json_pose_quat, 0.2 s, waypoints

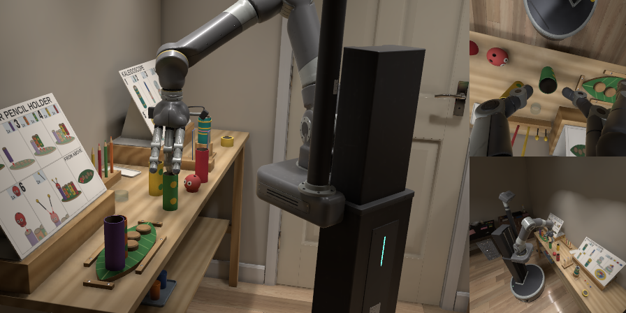R 372 292 147, -1 1 -100, -75 66 1, 56, tips 0 -41 176, 30 125 157, 0 38 178, -30 124 157. Base. Camera -849 1088 612, 73 -62 -29, -63 -77 4
{"arm": {"position": [0.372, 0.292, 0.147], "rotation": [0.003, 0.414, -0.910, -0.005], "gripper": 0.056, "thumb": [0.000, -0.041, 0.176], "index": [0.030, 0.125, 0.157], "middle": [0.000, 0.038, 0.178], "ring": [-0.030, 0.124, 0.157]}, "base": [0.000, 0.000, 0.000]}

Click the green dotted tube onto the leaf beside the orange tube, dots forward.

{"arm": {"position": [0.371, 0.293, 0.137], "thumb": [0.000, -0.040, 0.176]}}
